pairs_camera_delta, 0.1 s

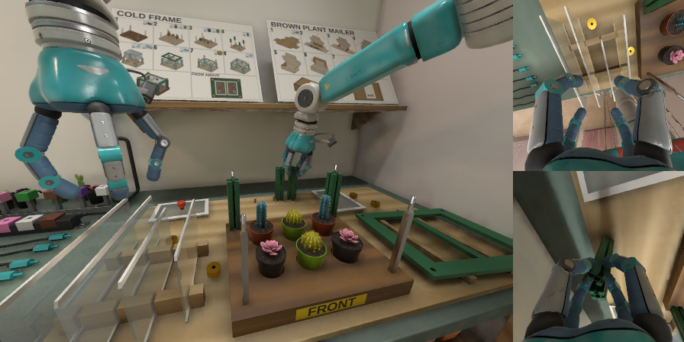R 118 -1 541, -12 86 50, -71 28 -64, 19, tips 0 -15 123, 17 0 123, 0 18 123, -17 0 123. L -167 10 203, 0 96 29, 75 -19 64, 61, tips 0 38 123, 37 0 123, 0 -37 123, -37 0 123. Base. Camera 1108, 0 -96 -29

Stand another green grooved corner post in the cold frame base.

R: position x=+0 y=-1 z=+0 grip=-16 thumb thumb_x=+0 thumb_y=+18 thumb_z=-10 index index_x=-25 index_y=+0 index_z=-15 middle middle_x=+0 middle_y=-26 middle_z=-16 ring ring_x=+23 ring_y=+0 ring_z=-14 | L: position x=+0 y=+0 z=+0 grip=+1 thumb thumb_x=+0 thumb_y=+1 thumb_z=+0 index index_x=+1 index_y=+0 index_z=+0 middle middle_x=+0 middle_y=-1 middle_z=+0 ring ring_x=-1 ring_y=+0 ring_z=+0 | base forward=+0 left=+0 turn_left=+0.0
